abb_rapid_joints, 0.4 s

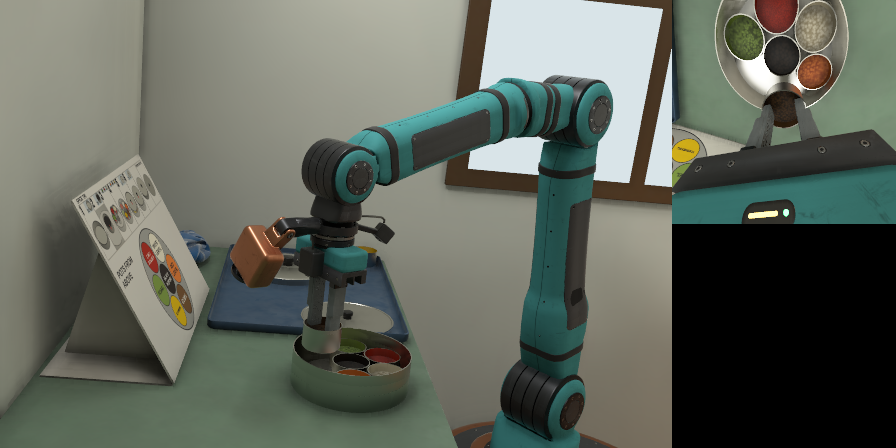R joints -41 2 102 0 75 0, 525 404 111, 1 0 -100, -66 75 -1, 31. Camera 515 1439 511, 1 -97 -24, -99 -3 10
MoveAbsJ [-41.2,2.4,102.2,-0.4,75.0,0.1], vmax, fine, tool0;
g_MoveTo 30.8;

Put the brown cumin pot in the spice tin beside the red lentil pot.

MoveAbsJ [-41.3,2.7,102.3,0.0,74.9,0.1], vmax, fine, tool0;
g_MoveTo 34.5;
